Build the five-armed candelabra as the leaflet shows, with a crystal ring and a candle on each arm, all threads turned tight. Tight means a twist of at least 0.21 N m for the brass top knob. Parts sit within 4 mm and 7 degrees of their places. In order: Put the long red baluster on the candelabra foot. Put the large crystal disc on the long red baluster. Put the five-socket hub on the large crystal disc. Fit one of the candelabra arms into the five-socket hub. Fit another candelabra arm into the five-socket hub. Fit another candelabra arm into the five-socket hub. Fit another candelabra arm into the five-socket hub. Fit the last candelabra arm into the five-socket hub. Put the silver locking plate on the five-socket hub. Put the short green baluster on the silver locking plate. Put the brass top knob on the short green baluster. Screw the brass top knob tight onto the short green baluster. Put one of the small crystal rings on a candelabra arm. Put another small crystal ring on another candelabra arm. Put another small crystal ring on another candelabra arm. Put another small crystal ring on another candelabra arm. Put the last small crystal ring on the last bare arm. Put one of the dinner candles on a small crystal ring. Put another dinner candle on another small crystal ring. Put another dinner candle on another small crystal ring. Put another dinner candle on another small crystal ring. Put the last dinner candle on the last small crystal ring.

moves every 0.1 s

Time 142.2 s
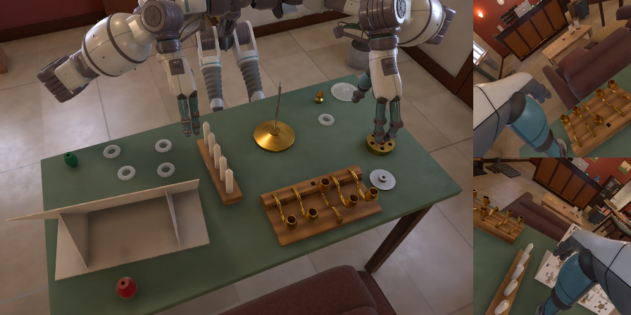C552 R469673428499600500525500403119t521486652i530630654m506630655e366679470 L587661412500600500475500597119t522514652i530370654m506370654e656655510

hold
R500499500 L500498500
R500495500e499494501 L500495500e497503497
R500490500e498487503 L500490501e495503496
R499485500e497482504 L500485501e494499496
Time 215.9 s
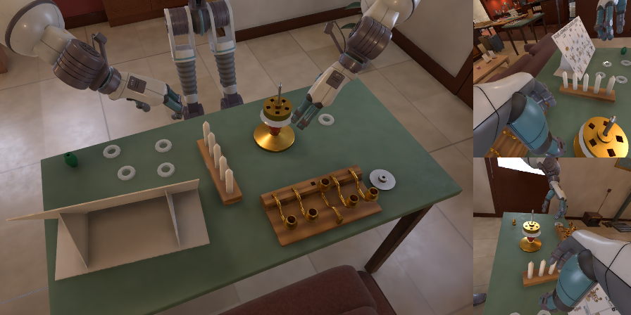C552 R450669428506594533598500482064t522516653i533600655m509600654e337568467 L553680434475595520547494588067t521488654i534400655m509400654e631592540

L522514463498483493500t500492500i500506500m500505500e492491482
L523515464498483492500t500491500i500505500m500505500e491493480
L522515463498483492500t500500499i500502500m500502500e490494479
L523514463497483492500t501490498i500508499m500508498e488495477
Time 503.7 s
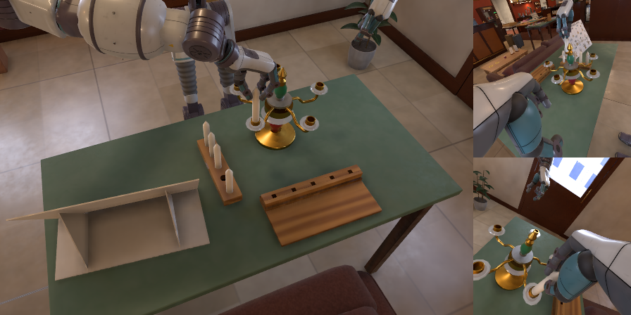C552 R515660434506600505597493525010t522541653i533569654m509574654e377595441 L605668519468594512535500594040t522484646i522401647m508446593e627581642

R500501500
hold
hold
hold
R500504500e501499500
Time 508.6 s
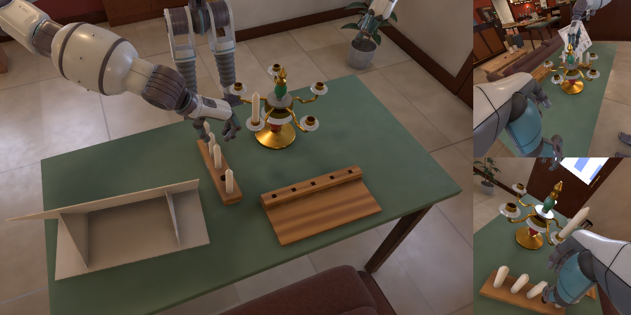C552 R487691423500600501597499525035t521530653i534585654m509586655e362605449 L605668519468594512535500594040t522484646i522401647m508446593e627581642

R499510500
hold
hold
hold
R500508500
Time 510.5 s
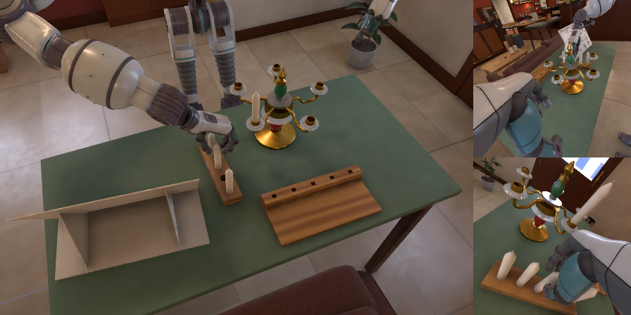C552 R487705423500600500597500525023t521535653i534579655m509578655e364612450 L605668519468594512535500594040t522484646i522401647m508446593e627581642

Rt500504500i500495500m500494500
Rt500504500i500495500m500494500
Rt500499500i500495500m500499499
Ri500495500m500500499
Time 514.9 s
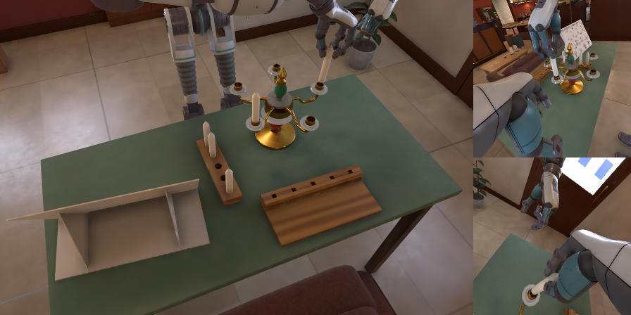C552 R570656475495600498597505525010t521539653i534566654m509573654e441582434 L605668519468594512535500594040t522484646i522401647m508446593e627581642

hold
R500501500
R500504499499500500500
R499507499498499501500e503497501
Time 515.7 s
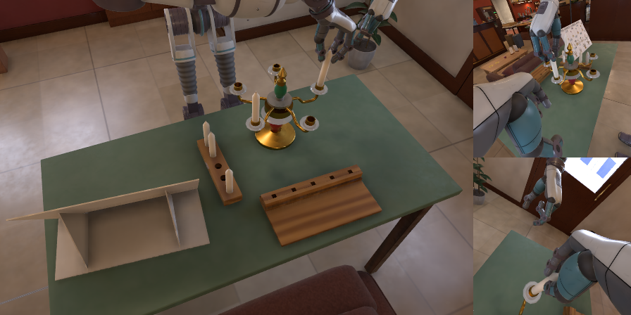C552 R570660475494600496596507526010t522539653i534567654m509573654e442582434 L605668519468594512535500594040t522484646i522401647m508446593e627581642

hold
hold
hold
R500504500
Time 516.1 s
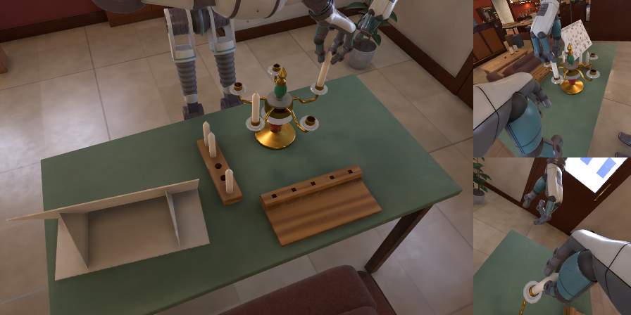C552 R570661475494600496596507526010t522539653i534567654m509573654e442582434 L605668519468594512535500594040t522484646i522401647m508446593e627581642

R499509500
R499511500500500499500
R499508499
R499505499
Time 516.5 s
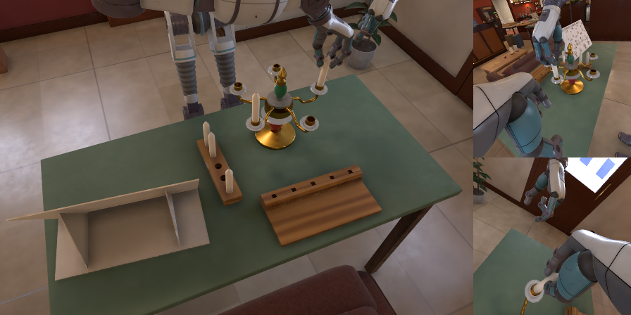C552 R569664474495600496596506526010t522539653i534567654m509573654e442585434 L605668519468594512535500594040t522484646i522401647m508446593e627581642

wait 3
Rt500508498i499497499m500494497
Rt500503499i500499500m500498499
Rt500499500i500501500m500501500
hold
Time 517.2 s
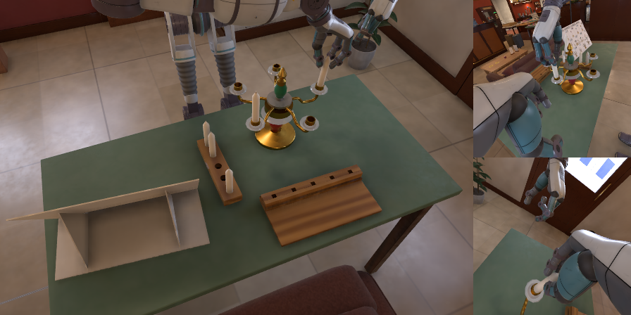C552 R569665474495600496597506526012t522538653i534568654m509574654e442585434 L605668519468594512535500594040t522484646i522401647m508446593e627581642

Rt500499500i500501500m500501500
Ri500501500m500501500
Rt500497500i500503500m500503500
Rt500493500i500511500m500508500
Rt500491500i500516500m500510500
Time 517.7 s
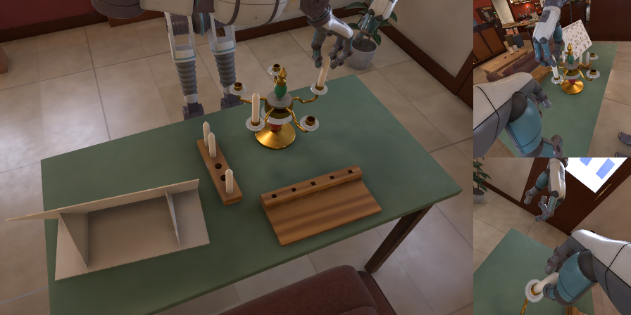C552 R569665474495600496597506526024t521533653i534575654m509580654e442585434 L605668519468594512535500594040t522484646i522401647m508446593e627581642

hold
Rt500498500
Rt500501500
hold
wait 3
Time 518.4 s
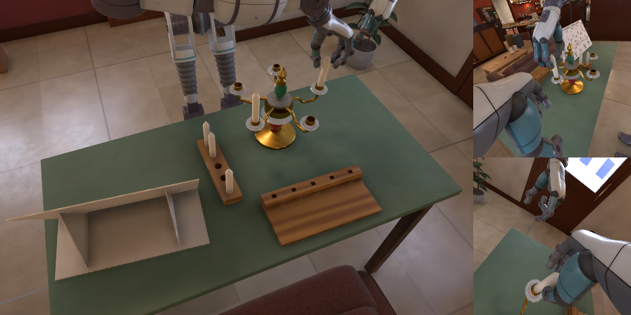C552 R569665474495600496597506526035t521530653i534585654m509585655e442585434 L605668519468594512535500594040t522484646i522401647m508446593e627581642

R500498500
R501490500
R501481500e500487500
R501474500e499482500
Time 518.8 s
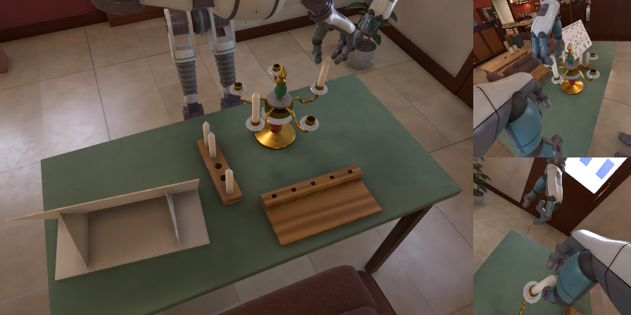C552 R570659474495600496597506525035t521530653i534585654m509585655e442583434 L605668519468594512535500594040t522484646i522401647m508446593e627581642

R499469499e497481500
R492466492500501500500e487482499
R483466483e476483498
R472475472501502500500e464489497
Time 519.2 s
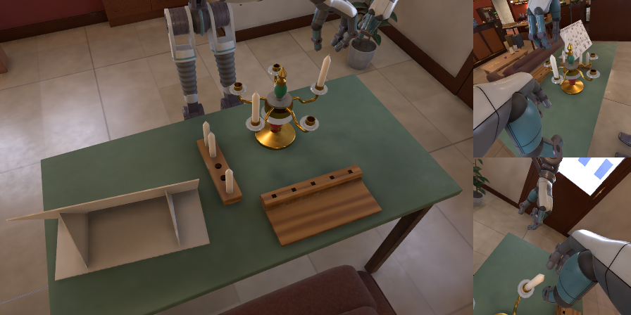C552 R565646470495600496597506524035t521530653i534585654m509586655e436575433 L606668519468594512535500594040t522484646i522401647m508446593e627581642

R465485466501504499500e457496497
R462494462501504499500e454501498
R462498462501504500500e455503500
R462500461501504500500e456504502
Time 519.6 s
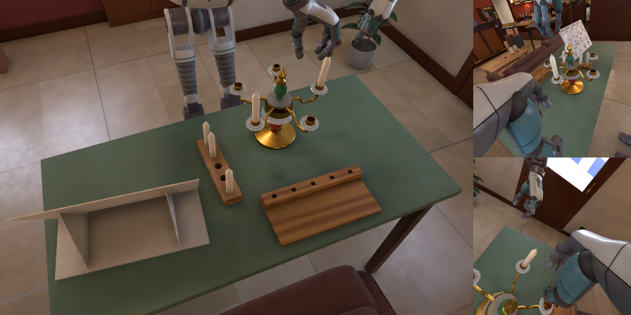C552 R550643454496600498598504519035t521530653i534585654m509586655e418575432 L605668519468594512535500594040t522484646i522401647m508446593e627581642

R462501462501504500500e457505503
R462501462500504500500e458505504
R461502462500504500500e460506506
R461504462500504499500e462506507
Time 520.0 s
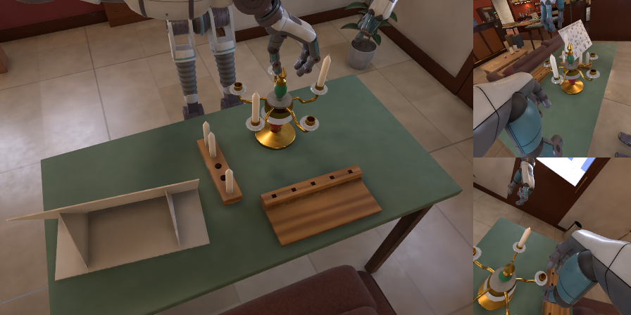C552 R534644438497600498599503513035t521530653i534585654m509586655e400577434 L605668519468594512535500594040t522484646i522401647m508446593e627581642

R462509462501504499500e465508508
R463516464501504500500
R465518465500503500500
R467524467500503500500
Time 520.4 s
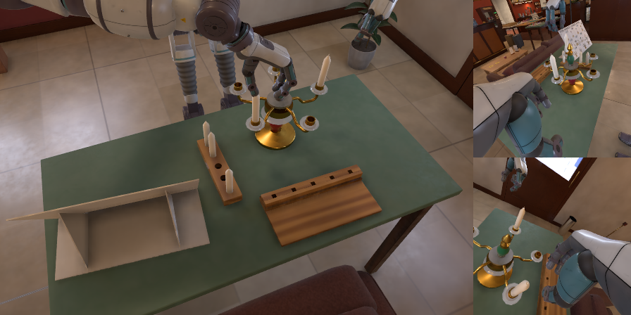C552 R519650423498600499600502508035t521530653i534585654m509586655e385582437 L605668519468594512535500594040t522484646i522401647m508446593e627581642

R468530468500503500500e478515508
R471534470500503500500e482515507
R473538473500503500500e485518507
R476543477500503500500e488521506
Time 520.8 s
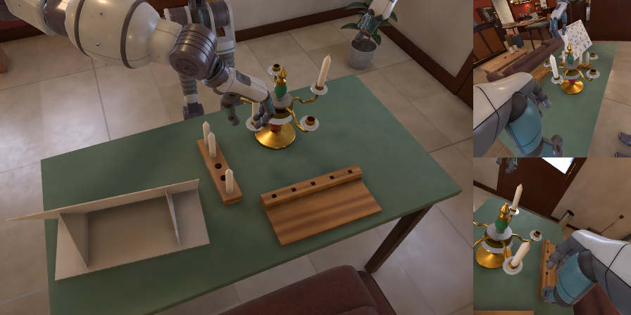C552 R507665411499600500600501504035t521530653i534585654m509585655e378590440 L605668519468594512535500594040t522484646i522401647m508446593e627581642

R478543478e491520505
R481545481500502500500e494521505
R483545483500502499500e496521504
R485539485
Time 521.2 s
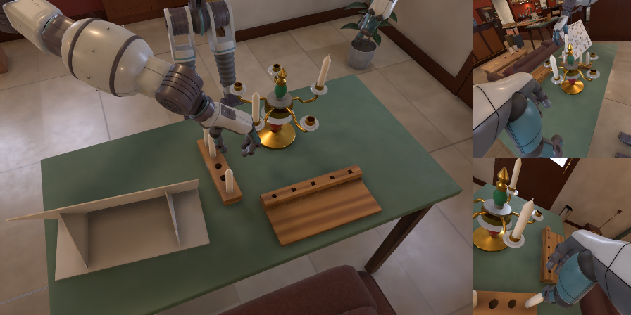C552 R500684402500600501600500501035t521530653i534585654m509586655e375598442 L605668519468594512535500594040t522484646i522401647m508446593e627581642

R487534488499501500500
R491523491499501500500
R493517494
R496509497500501500500
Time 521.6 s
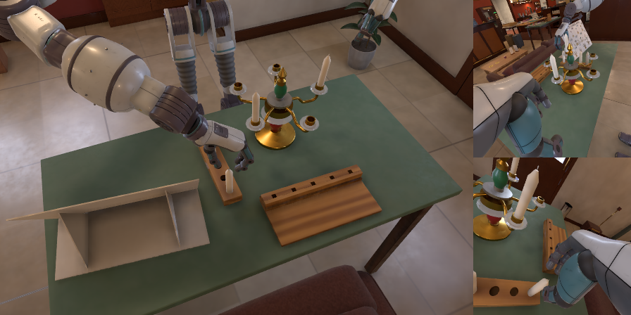C552 R496693399500600500600500500035t521530653i534585654m509585655e374605443 L605668519468594512535500594040t522484646i522401647m508446593e627581642

R499503499
hold
hold
R502508502
R503515503499500500500
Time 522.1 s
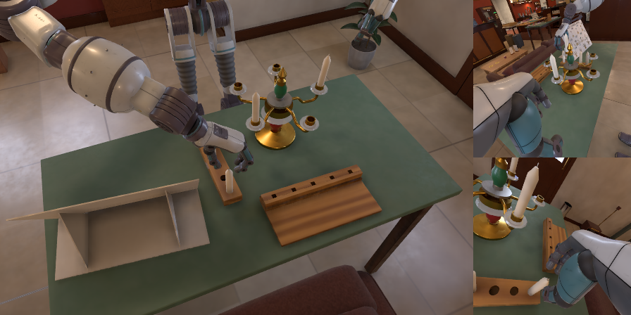C552 R496694399500600500600500500035t521530653i534585654m509585655e375605443 L605668519468594512535500594040t522484646i522401647m508446593e627581642

R502522503e505508500
R501521500e505507500
R500520500
R500516501
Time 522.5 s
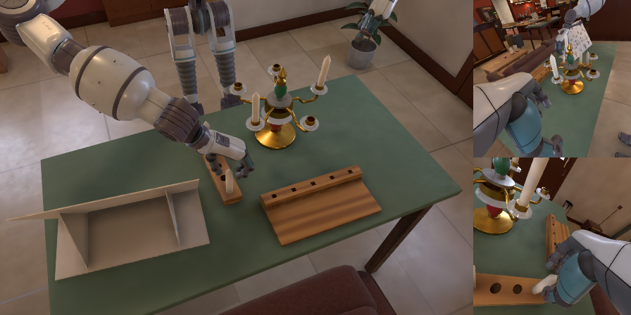C552 R497703400500600500600500500035t521530653i534585654m509585655e377609443 L605668519468594512535500594040t522484646i522401647m508446593e627581642

R500508500
hold
hold
hold
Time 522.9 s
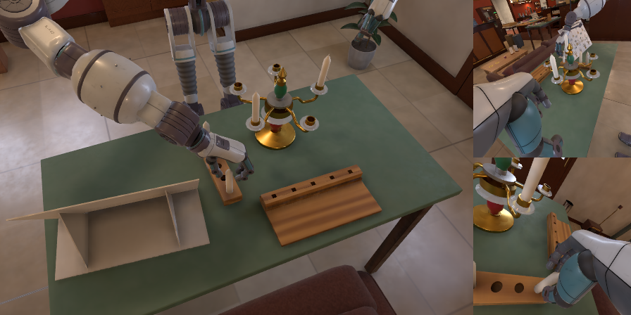C552 R497705400500600500600500500035t521530653i534585654m509585655e377610444 L605668519468594512535500594040t522484646i522401647m508446593e627581642

Rt500502500m500498500
Rt500505500i500496500m500495500
hold
Rt500504500i500496500m500495500
Rt500504500i500496500m500495500
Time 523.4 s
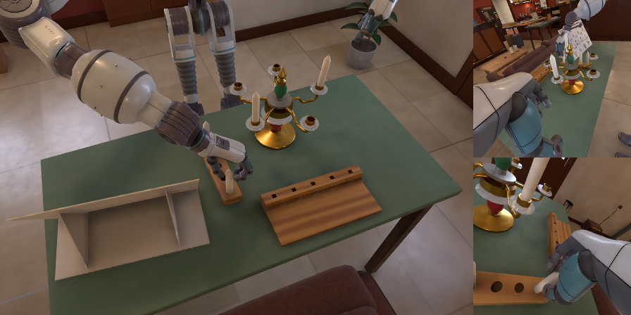C552 R497705400500600500600500500026t522535653i534581654m509580655e377610444 L605668519468594512535500594040t522484646i522401647m508446593e627581642

Ri500496500m500495500
Rt500504500i500496500m500495500
Rt500504500i500496500m500495500
Rt500504500i500496500m500495500
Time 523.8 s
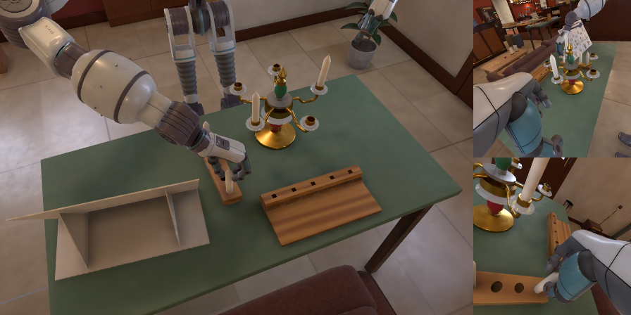C552 R497705400500600500600500500017t522538653i534576654m509575655e377610444 L605668519468594512535500594040t522484646i522401647m508446593e627581642

Rt500499500i500496500m500500499
R500500500i500496500
Ri500496500
Ri500496500
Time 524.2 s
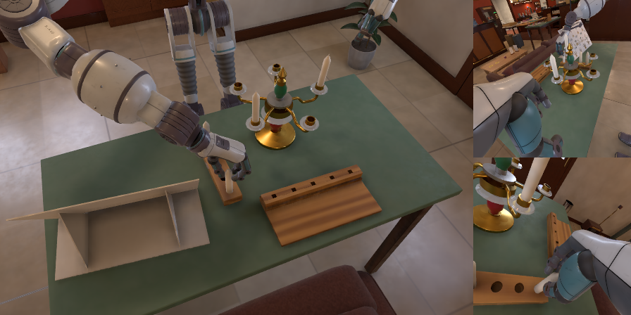C552 R497705400500600500600500500015t522537653i534571654m509575654e377610444 L605668519468594512535500594040t522484646i522401647m508446593e627581642

Ri500496500
Ri500495500
Rt500501500i499497500m500501500
Rt500507498i499499499m500498499
